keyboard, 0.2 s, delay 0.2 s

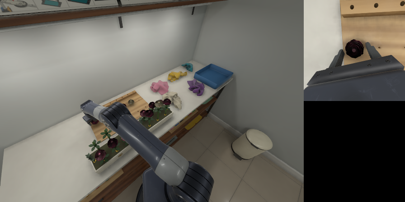R -442 730 482, -24 95 18, 59 0 81, 70. Base. Camera 774, 0 72 69, 100 0 0

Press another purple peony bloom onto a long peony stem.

-
